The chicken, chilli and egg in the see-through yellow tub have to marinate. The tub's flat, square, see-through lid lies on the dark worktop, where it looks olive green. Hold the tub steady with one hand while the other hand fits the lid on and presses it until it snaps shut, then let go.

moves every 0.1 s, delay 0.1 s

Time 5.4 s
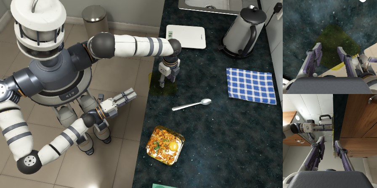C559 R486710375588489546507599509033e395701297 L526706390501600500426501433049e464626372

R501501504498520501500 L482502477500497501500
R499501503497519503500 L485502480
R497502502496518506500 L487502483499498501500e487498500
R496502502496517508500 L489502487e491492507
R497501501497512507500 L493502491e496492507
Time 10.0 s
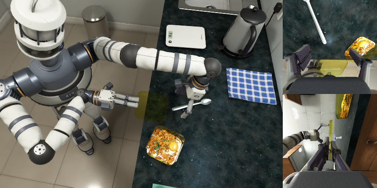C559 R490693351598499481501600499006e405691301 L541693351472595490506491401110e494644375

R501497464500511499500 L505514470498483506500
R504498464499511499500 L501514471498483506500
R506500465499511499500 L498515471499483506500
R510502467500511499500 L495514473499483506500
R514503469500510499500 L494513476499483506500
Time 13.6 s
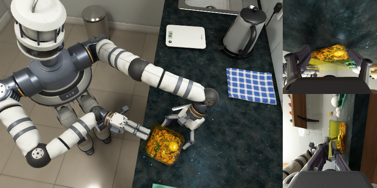C559 R501700323590492456507600496005e403695300 L533707324456584468560501420110e496655370

hold
hold
hold
hold
hold
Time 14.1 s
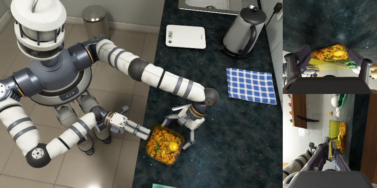C559 R501700323590492456507600496005e403695300 L533707324456584468560501420110e496655370

hold
hold
hold
hold
hold
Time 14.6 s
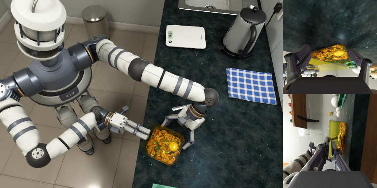C559 R501700323590492456507600496005e403695300 L533707324456584468560501420110e496655370

hold
hold
hold
hold
hold
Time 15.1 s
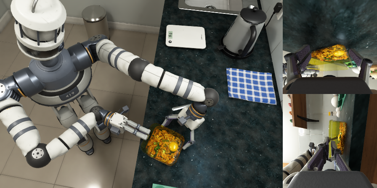C559 R501700323590492456507600496005e403695300 L533707324456584468560501420110e496655370

hold
hold
hold
hold
hold
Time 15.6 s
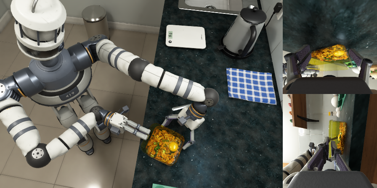C559 R501700323590492456507600496005e403695300 L533707324456584468560501420110e496655370

hold
hold
hold
hold
hold
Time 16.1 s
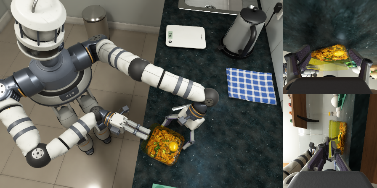C559 R501700323590492456507600496005e403695300 L533707324456584468560501420110e496655370

hold
hold
hold
hold
hold
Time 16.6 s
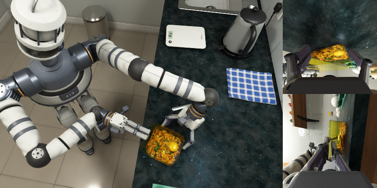C559 R501700323590492456507600496005e403695300 L533707324456584468560501420110e496655370

hold
hold
R500500500500500500524
hold
hold
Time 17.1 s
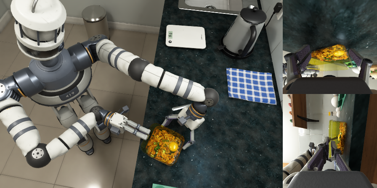C559 R501700323590492456507600496005e403695300 L533707324456584468560501420110e496655370

hold
hold
hold
hold
hold
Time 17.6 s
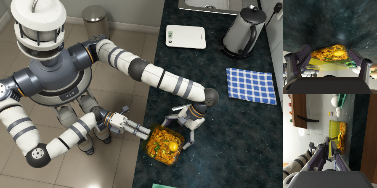C559 R501700323590492456507600496009e403695300 L533707324456584468560501420110e496655370

hold
hold
hold
hold
R499500501
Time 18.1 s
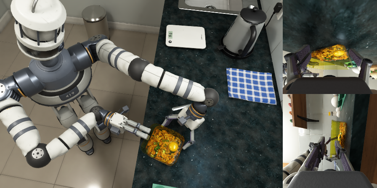C559 R501700323590492456507600496030e403695300 L533707324456584468560501420110e496655370

R495500503
R490501504501500501500
R488502504502500504500e495501497
R490502503503500507500e495499496
R494502501503500506500
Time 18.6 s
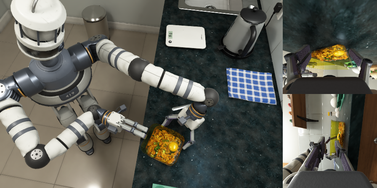C559 R497701324590496456503600498030e401695299 L533707324456584468560501420110e496655370

hold
hold
R500500500500500500470
R500500500501500502500
R500502500502501505500
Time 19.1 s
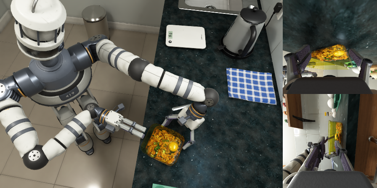C559 R496701324590501456499600500030e401695298 L533707324456584468560501420110e496655370

R500503500504501508500
R500503500505500509500
R500502500504500507500
R501501500
R503500500500500501500
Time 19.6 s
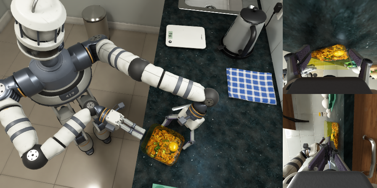C559 R496702324589514456487599507000e402692298 L533707324456584468560500420110e496655370

R504500499
R505500498
R505500498
R505500498
R505500499
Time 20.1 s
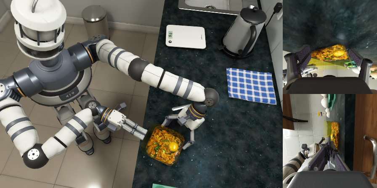C559 R499702324589515456487599506000e403692299 L533707324456584468560501420110e496655370

R506500499
R506500499
R505500499
R505500499
R505500499
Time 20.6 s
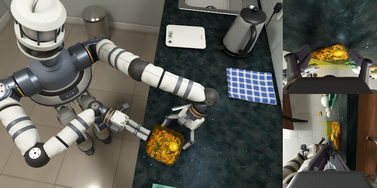C559 R502702323589514456487599506000e404691300 L533707324456584468560501420110e496655370

R504500499
R503500499
R503500499
R504500498
R504500498
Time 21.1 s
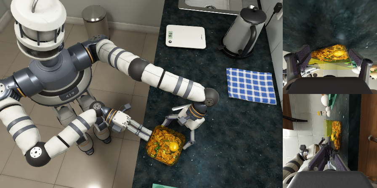C559 R503702323589514456487599506000e404691300 L533707324457584468560501420111e497655370

R505500498
R499500500 L500500500500500500500
hold
L499500500
hold
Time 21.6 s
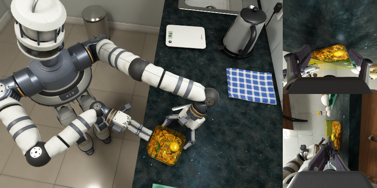C559 R503702323589514456487599506000e404691300 L533707324457584467561500421110e497655370

hold
hold
hold
hold
hold
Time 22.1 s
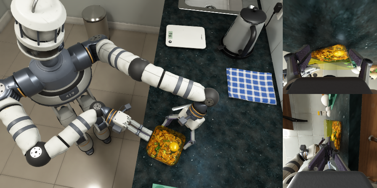C559 R503702323589514456487599506000e404691300 L533707324457584467561500421110e497655370

hold
hold
hold
hold
hold
